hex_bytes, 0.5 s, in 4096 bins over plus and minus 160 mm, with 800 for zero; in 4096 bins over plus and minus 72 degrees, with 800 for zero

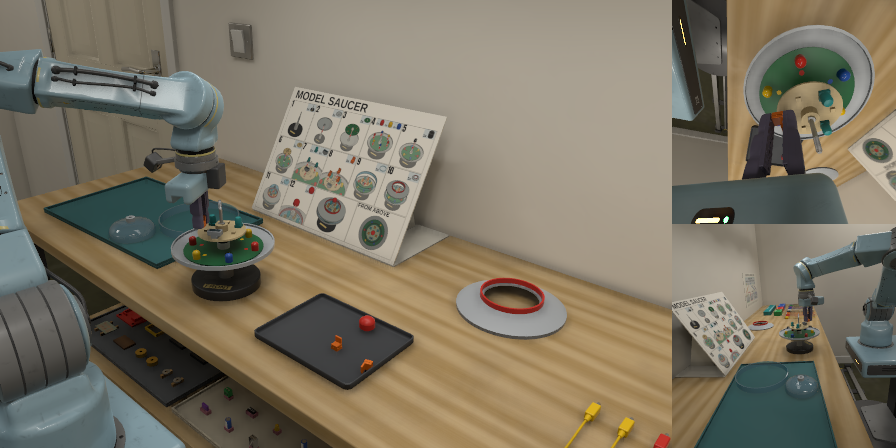R -227 408 945, 0 100 0, 22 0 98, 11. Base. Camera 552, 0 41 91, 100 0 0

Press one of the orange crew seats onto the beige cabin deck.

8358F08647FA7FD7BCFFF800800800
